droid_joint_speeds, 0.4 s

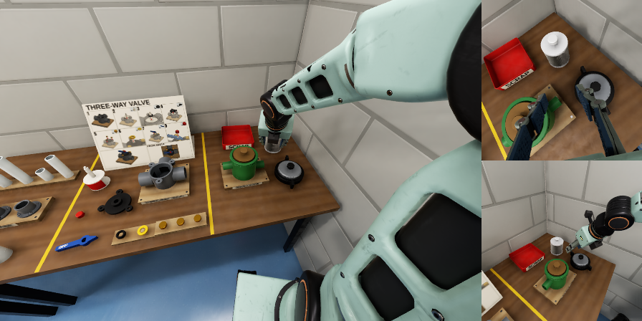R joints 9 3 28 122 -30 28 -133, 519 92 198, 53 -6 -85, -10 -100 0, 58. Torso joints 255. Camera 0 146 613, 69 9 -71, 13 -99 0

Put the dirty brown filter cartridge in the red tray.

[-0.29, 0.09, 0.18, -0.07, -0.22, 0.09, 0.33, 0.58, 0.000]
